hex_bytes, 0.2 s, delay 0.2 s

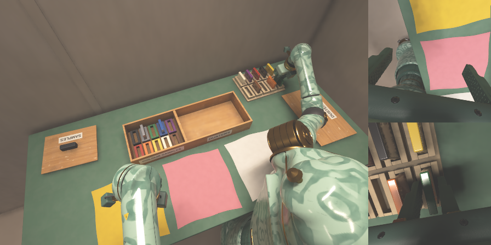R 463 822 790, -8 97 23, 94 0 33, 26. L -108 614 120, 0 100 0, 9 0 100, 110. Base. Camera 870, -3 84 54, 100 4 0

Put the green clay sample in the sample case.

7FA7FF7FA800800800CB1800800800800800800000800800800
